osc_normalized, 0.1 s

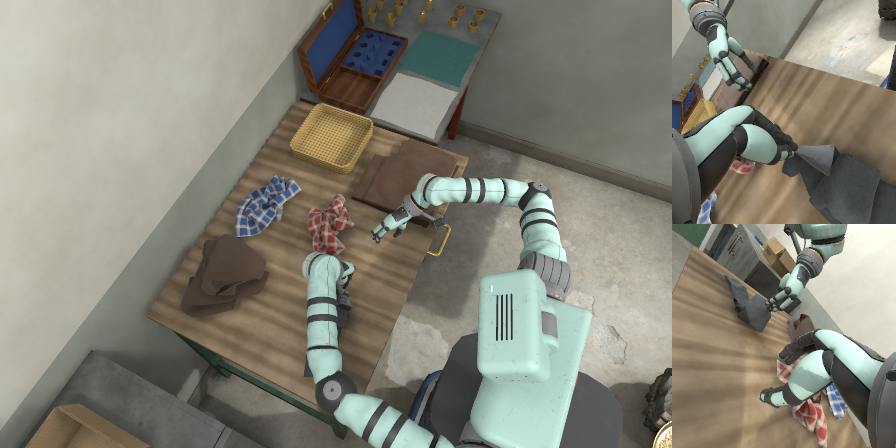R 483 -285 902, 17 20 -96, 62 74 26, 49, tips 13 9 104, 17 70 105, 4 70 105. L 532 -96 900, 4 20 -98, 18 96 21, 0, tips 10 -36 104, 18 -38 104, 2 -41 107. Base. Camera 256 355 2148, 26 -43 -86, -89 -45 -5

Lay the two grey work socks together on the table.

[0.000, 0.000, 0.000, 0.000, 0.000, 0.000, -0.22, 0.000, 0.000, 0.000, 0.000, 0.000, 0.000, 0.000, 0.000, 0.000, 0.000, 0.007, -0.008, -0.014, 0.004, 0.014, 1.00, 0.000, 0.000, 0.000, 0.000, 0.000, 0.000, 0.000, 0.000, 0.000, 0.000, 0.000, 0.000]
